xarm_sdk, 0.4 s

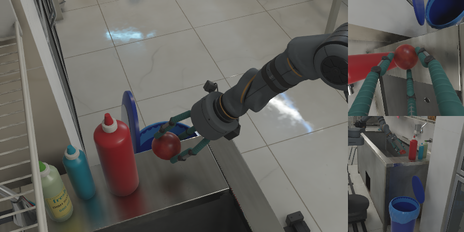R 505 -297 1007, 55 -35 -76, -78 -54 -31, 70. Base. Camera 676 374 1845, -18 -66 -73, -95 31 -5
arm.set_servo_cartesian([505.5, -296.7, 1006.9, -157.6, -34.6, -68.4])
arm.set_gripper_position(468)
base.move(0.0, 0.0, 0.0)

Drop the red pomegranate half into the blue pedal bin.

arm.set_servo_cartesian([505.9, -299.5, 1006.9, -157.1, -34.4, -68.7])
arm.set_gripper_position(339)
base.move(0.9, -75.2, -5.9)
